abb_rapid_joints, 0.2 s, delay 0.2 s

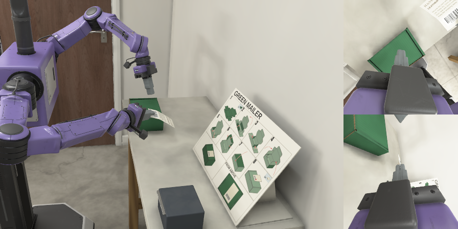R joints 87 88 81 129 -62 -6 -111, 520 -191 1022, 69 69 -22, 30 1 95, 0. L joints 125 20 64 91 -43 -70 34, 541 -7 1036, 23 -25 -94, -73 -68 0, 0. Torso joints 714. Base. Camera 383 -1321 1606, 17 87 -46, 98 -17 6
T_ROB_R: MoveAbsJ [87.5,87.5,81.3,129.2,-62.4,-5.7,-110.6], vmax, fine, tool0;
T_ROB_R: g_MoveTo 0.3;
T_ROB_L: MoveAbsJ [125.1,20.1,64.2,91.4,-42.8,-70.0,34.4], vmax, fine, tool0;
T_ROB_L: g_MoveTo 0.0;
Set_torso [713.7];
Set_base [0.0,0.0,0.0];

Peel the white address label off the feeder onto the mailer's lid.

T_ROB_R: MoveAbsJ [74.0,84.2,94.7,132.1,-132.2,-7.5,-40.9], vmax, fine, tool0;
T_ROB_R: g_MoveTo 1.7;
T_ROB_L: MoveAbsJ [124.9,20.3,64.6,91.4,-43.0,-70.4,34.6], vmax, fine, tool0;
T_ROB_L: g_MoveTo 3.3;
Set_base [0.1,0.0,0.0];
